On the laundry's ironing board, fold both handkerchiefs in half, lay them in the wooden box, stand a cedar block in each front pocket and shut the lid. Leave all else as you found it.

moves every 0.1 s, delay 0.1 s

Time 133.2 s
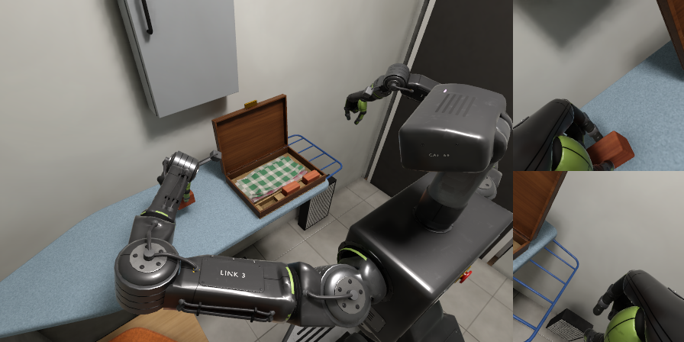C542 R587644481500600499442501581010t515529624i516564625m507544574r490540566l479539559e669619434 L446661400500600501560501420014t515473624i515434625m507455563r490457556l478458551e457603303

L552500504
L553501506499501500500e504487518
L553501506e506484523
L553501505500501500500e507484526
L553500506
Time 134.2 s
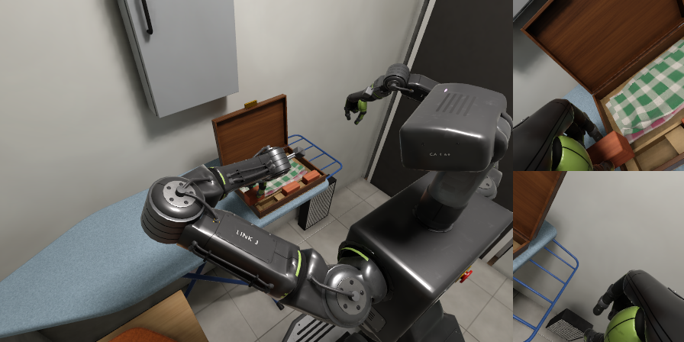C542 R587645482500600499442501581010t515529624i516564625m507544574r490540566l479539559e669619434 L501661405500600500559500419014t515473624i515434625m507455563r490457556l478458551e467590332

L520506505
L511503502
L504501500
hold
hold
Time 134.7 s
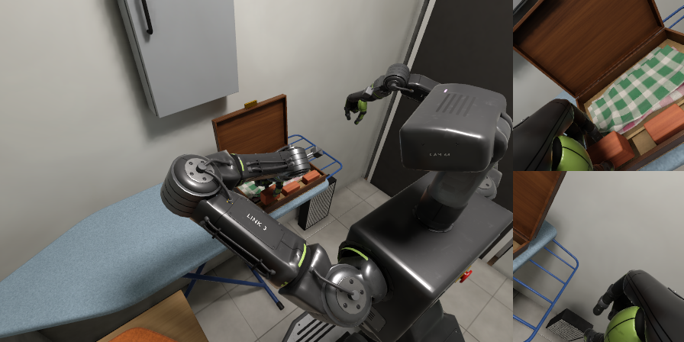C542 R587644481500600499442501581010t515529624i516564625m507544574r490540566l479539559e669619434 L509663407500600500559500419014t515473624i515434625m507455563r490457556l478458551e470590338

hold
hold
hold
L499501499
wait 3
L498504500
L496507501
L497509500
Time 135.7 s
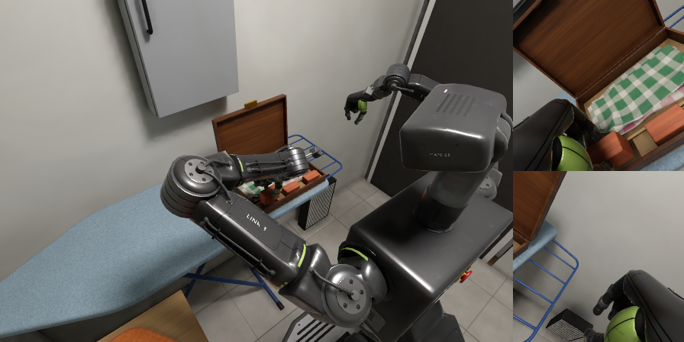C542 R587644481500600499442501581010t515529624i516564625m507544574r490540566l479539559e669619434 L508665408500600500559500419014t515473624i515434625m507455563r490457556l478458551e469591338

L500509499
L502507497
L502505496
L501505497
L500507498
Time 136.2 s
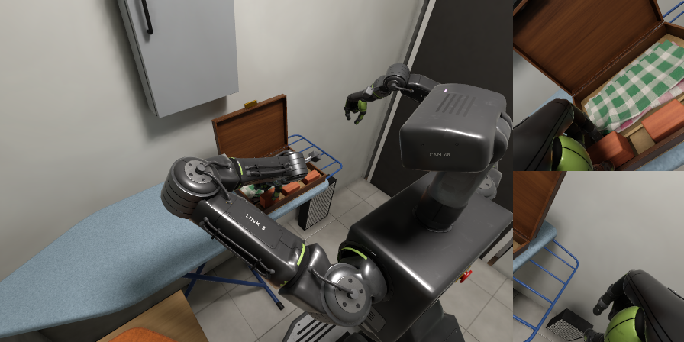C542 R587644481500600499442501581010t515529624i516564625m507544574r490540566l479539559e669619434 L509668407500600500559500419014t515473624i515434625m507455563r490457556l478458551e469593339

L499508499
L499508499
L499508500
L499508501
L499507500
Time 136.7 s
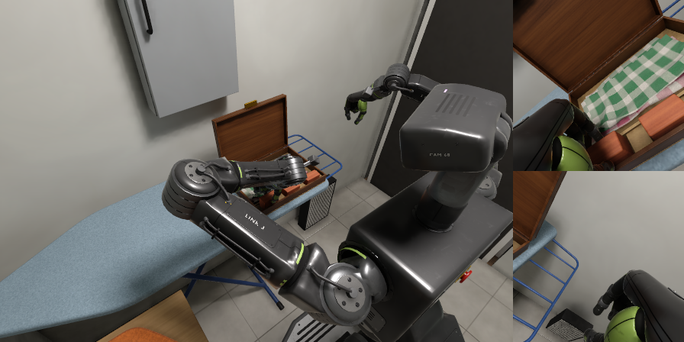C542 R587644482500600499442501581010t515529624i516564625m507544574r490540566l479539559e669619434 L508672408500600500559500419014t515473624i515434625m507455563r490457556l478458551e468595341

L499506499
L499504499
hold
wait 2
Lt501492498i501508498
Lt500499500i500500501
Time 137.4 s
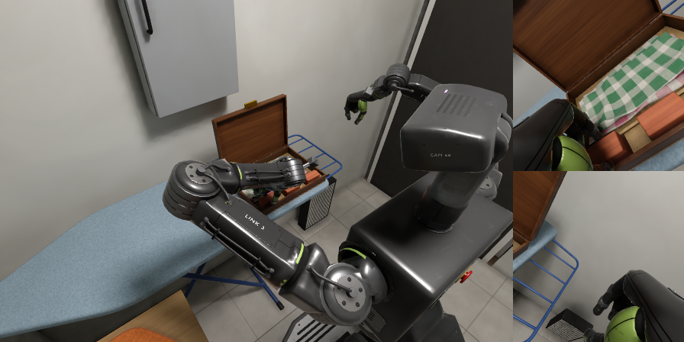C542 R587644481500600499442501581010t515529624i516564625m507544574r490540566l479539559e669619434 L508673408500600500559500419014t515474624i515434625m507455563r490457556l478458551e468596341

Lt500502500i500498500
Lt500504500i500497500
hold
hold
L500502498
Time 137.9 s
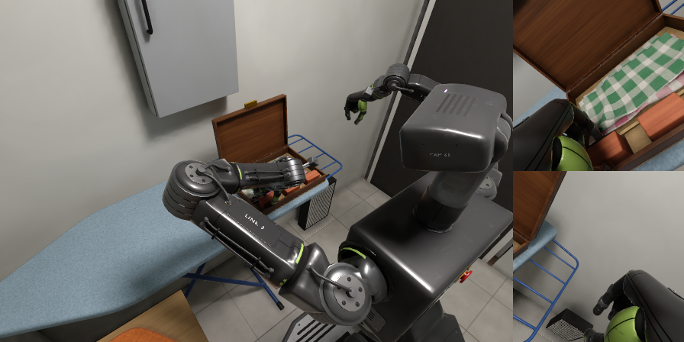C542 R587644482500600499442501581010t515529624i516564625m507544574r490540566l479539559e669619434 L508673408500600500559500419019t515476623i515430625m507455563r490457556l478458551e468596341

hold
L500500498t500509501i500494500m500501504r500500503l501501503
L500495498t500511501i500493500m500501506r500501504l500501503e503492498
R497499497 L498489498t500508501m500500506r500502507l501502506
R492496495 L496483497t500501500m500500506l500501503
R483490491 L490482495i500499500m499500505r500500504l500500503
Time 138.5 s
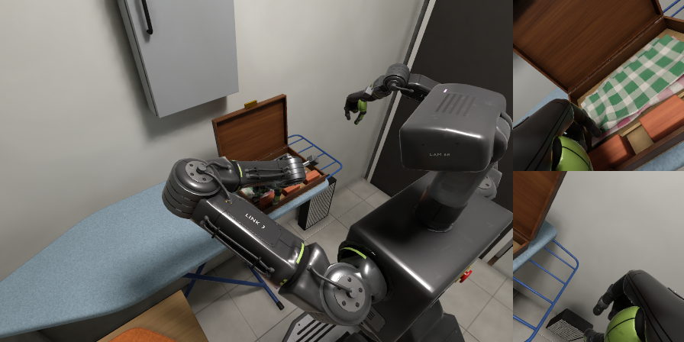C542 R586644481500600499442501581010t515529624i516564625m507544574r490540566l479539559e668619435 L508670408500600500559500419031t515486625i515424625m507456569r490459562l478460556e468593339

R472484486 L484484493m499501504r500500502l500500502
R464479481 L480486491r500500502
R460478479501500500500 L477488488
R459478479502500501500 L477488485m500500501r500501502l500500501e493497470
R459480478503500502500 L479488482e494497468
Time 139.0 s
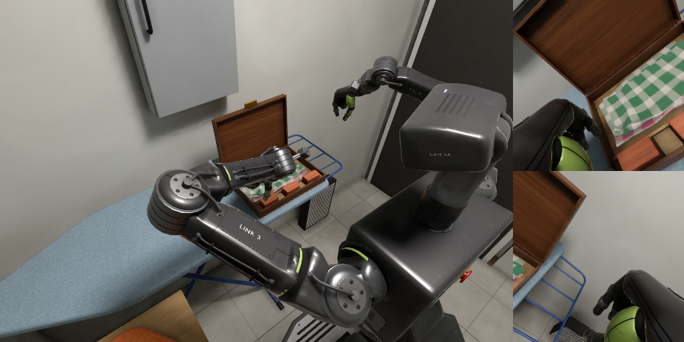C542 R569634474500600500442500581010t515529624i516564625m507544574r490540566l479539559e653612442 L498661404500600500559500419029t515484624i515423625m506457573r490459565l478460558e464592325

R458480478503500503500 L480488479e494500465
R458482477504500503500 L480488477l501501501e494503463
R457482477505500503500 L480488476e495505463
R457482478505500503500 L481488476e497506464
R457483478504500504500 L481488476e498508464
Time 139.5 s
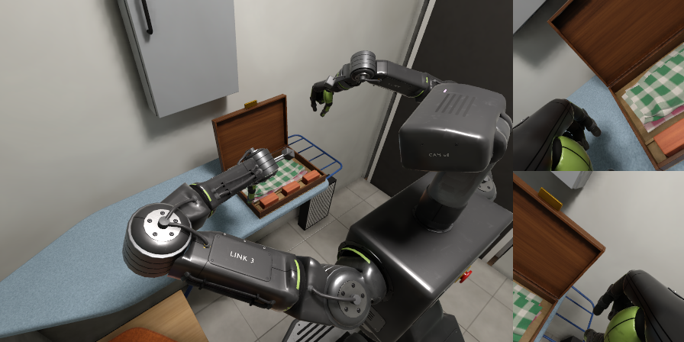C542 R545623463495600508442491581010t515529624i516564625m507544574r490540566l479539559e632603445 L486654393500600501559500419029t515484624i515423625m506457574r490460566l479461560e460594306

R458483478504500504500 L481488476e499510465
R459482478505500504500 L481487476e501511466
R459483478505500503500 L481487477e502512468
R460483479504500503500 L482488477e502514469
R461484480504500504500 L483489478e503514473
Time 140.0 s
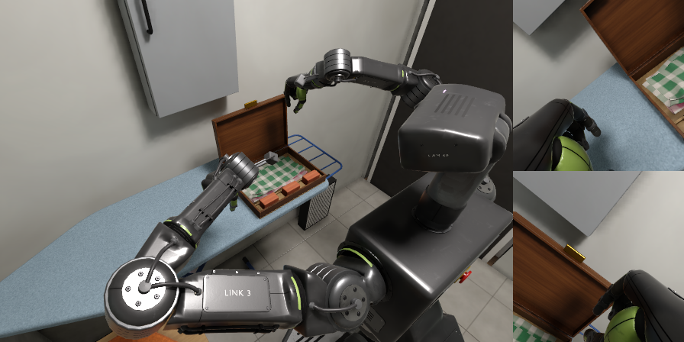C542 R521614453490598516443481580010t515529624i516564625m507544574r490540566l479539559e610595442 L475647381500600501559501419029t515484624i515423625m506457574r490460566l479461560e460601287

R468487484504500504500 L486491482
R478491488 L491493488
R489495494 L496496493
R498499498501500501500
R502500500 L501500500500500500500
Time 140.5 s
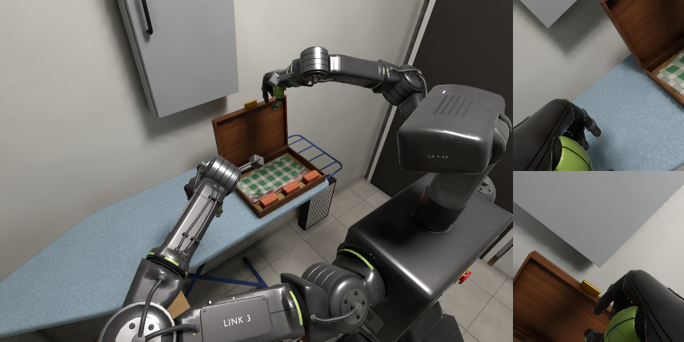C542 R508608447487597520443476579010t515529624i516564625m507544574r490540566l479539559e600591437 L468643374500600501559501419029t515484624i515423625m506457574r490460566l479461560e461605280

hold
hold
hold
hold
R503501500 L503500501
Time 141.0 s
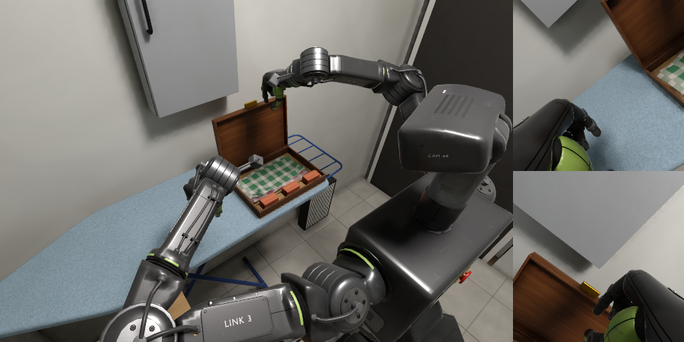C542 R508608447486597521444475579010t515529624i516564625m507544574r490540566l479539559e600591437 L468643374500600501559501419029t515484624i515423625m506457574r490460566l479461560e461605280

hold
hold
hold
hold
R497499506
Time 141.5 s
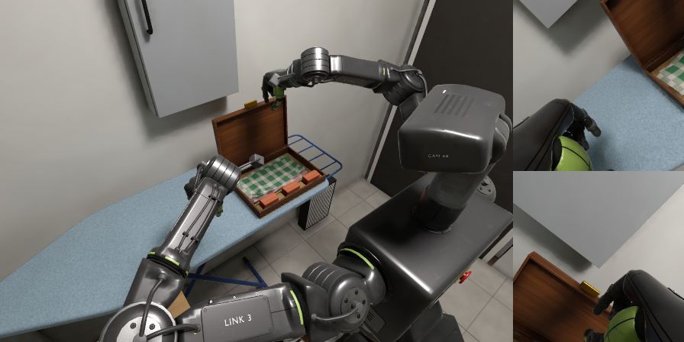C542 R508608447486597521444475579010t515529624i516564625m507544574r490540566l479539559e600591437 L469643374500600501559501419029t515484624i515423625m506457574r490460566l479461560e461605281

R491498514
R483499525
R476500532
R474506535500500501500
R476513534
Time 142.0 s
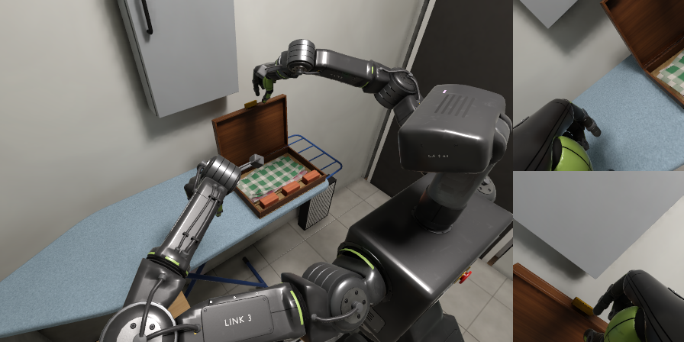C542 R498608461486597520443476579010t515529624i516564625m507544574r490540566l479539559e592593435 L469643374500600501559501419029t515484624i515423625m506457574r490460566l479461560e461605281

R483518526
R491520515t500505500i500497500
R498518505
R503515498t500505500i500497500
R508509492t500501500i499500500
